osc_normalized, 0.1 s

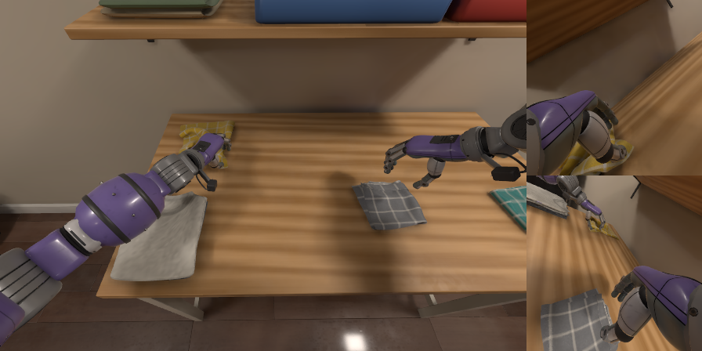R 486 -342 903, 1 1 -100, 70 71 2, 54, tips 15 12 124, 21 82 125, 4 82 125, -12 82 121. L 624 124 828, 46 -15 -88, -83 29 -48, 38, tips 15 -20 124, 21 -74 125, 4 -74 125, -12 -74 122. Base. Head 0 52. Camera 158 0 1316, 62 0 -78, 0 -100 0

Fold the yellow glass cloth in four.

[0.000, 0.000, 0.000, 0.000, 0.000, 0.000, -0.13, 0.000, 0.000, 0.000, 0.000, 0.000, 0.000, 0.000, 0.000, 0.000, 0.000, 0.000, 0.000, 0.005, -0.003, -0.006, 0.008, 0.051, 0.036, 0.36, 0.000, 0.000, 0.000, 0.000, 0.000, 0.000, 0.000, 0.000, 0.000, 0.000, 0.000, 0.000, 0.000, 0.000, 0.000, 0.000, 0.000]
